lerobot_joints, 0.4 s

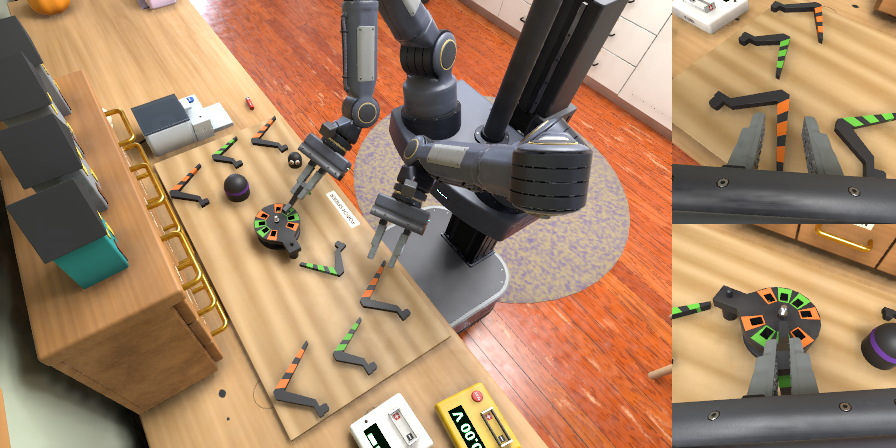R joints -16 36 4 129 28 -42 128, 519 -58 89, 82 17 -55, 35 -90 24, 9. L joints 9 49 43 133 64 -92 141, 454 173 75, 71 41 -57, 50 -86 0, 34. Torso joints 514. Base. Camera 769 497 821, -31 -49 -82, -85 53 0
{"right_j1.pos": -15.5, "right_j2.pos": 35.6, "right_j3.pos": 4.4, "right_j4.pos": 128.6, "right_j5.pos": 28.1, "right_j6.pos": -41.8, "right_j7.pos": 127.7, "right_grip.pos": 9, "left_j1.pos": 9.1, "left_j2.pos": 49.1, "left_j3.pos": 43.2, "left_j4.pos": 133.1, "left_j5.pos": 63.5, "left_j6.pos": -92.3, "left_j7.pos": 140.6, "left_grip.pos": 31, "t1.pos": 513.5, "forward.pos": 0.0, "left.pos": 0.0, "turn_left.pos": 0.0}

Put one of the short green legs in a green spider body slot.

{"right_j1.pos": -15.6, "right_j2.pos": 36.2, "right_j3.pos": 4.5, "right_j4.pos": 128.6, "right_j5.pos": 28.0, "right_j6.pos": -42.4, "right_j7.pos": 127.9, "right_grip.pos": 0, "left_j1.pos": 9.1, "left_j2.pos": 49.1, "left_j3.pos": 43.2, "left_j4.pos": 133.0, "left_j5.pos": 63.5, "left_j6.pos": -92.3, "left_j7.pos": 140.5, "left_grip.pos": 31, "t1.pos": 513.5, "forward.pos": -0.2, "left.pos": -0.1, "turn_left.pos": 0.0}
